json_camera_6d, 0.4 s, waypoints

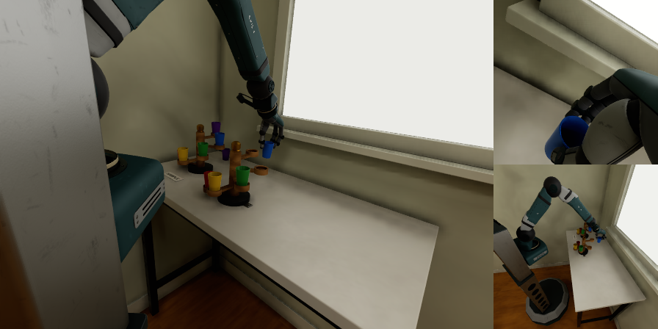R 76 -73 840, -19 86 47, 76 -17 62, 33, tips 15 22 124, 22 69 125, 4 70 125. Base. Camera 367, 6 -94 -33
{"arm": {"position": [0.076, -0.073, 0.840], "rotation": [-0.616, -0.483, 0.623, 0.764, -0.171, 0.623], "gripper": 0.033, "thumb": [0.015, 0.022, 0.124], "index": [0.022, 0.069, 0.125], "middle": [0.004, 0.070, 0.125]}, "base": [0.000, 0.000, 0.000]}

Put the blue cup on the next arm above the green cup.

{"arm": {"position": [0.073, -0.071, 0.762], "rotation": [-0.568, -0.491, 0.661, 0.803, -0.153, 0.577], "gripper": 0.018, "thumb": [0.015, 0.028, 0.123], "index": [0.021, 0.064, 0.124], "middle": [0.004, 0.066, 0.124]}, "base": [0.000, 0.000, 0.000]}
